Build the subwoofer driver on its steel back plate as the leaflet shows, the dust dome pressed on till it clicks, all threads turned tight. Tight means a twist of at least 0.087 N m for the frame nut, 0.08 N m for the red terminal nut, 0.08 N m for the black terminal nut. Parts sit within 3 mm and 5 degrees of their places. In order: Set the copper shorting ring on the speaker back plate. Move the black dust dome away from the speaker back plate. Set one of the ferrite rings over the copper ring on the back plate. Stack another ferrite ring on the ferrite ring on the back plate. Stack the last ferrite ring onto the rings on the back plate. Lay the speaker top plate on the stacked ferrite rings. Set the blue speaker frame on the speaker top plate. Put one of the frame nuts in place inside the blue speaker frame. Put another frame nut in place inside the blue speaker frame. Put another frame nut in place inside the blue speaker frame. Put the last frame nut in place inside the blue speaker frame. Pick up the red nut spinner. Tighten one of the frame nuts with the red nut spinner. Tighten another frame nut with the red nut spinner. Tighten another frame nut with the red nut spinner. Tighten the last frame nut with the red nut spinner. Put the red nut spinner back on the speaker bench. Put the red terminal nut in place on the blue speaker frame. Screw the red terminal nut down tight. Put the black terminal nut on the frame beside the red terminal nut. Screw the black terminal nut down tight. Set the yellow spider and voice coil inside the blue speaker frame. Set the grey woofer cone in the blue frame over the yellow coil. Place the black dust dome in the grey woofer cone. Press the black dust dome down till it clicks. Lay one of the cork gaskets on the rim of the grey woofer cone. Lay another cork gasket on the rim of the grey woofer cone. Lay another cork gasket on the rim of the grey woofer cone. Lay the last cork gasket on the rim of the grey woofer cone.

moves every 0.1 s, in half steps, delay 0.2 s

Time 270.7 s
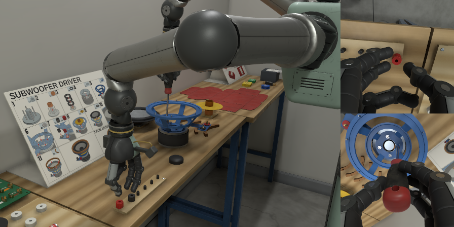C519 R500571544496600506417500445026t500477645i523511648m500521645r477510648e567478576 L472620434500600500453500412018t500518645i523485647m500483646r477520608e516520383

R501496504501388502500
R501496502500390500500e513482494
R501498502500390500500
R501498502500390500500
R498498501499390503500e504484482
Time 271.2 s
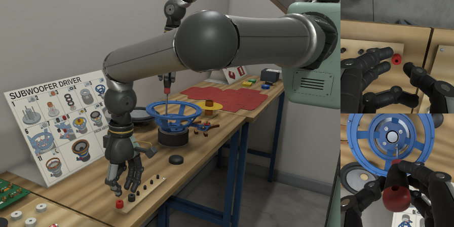C519 R499571544492600499506500400026t500477645i523511648m500521645r477510648e572471576 L472620434500600500453500412018t500518645i523485647m500483646r477520608e516520383

R500498500499390503500
R502496499500390500500
R499496498500390500500
R499496498501392502500e489504479
R502498499501390502500e487510486
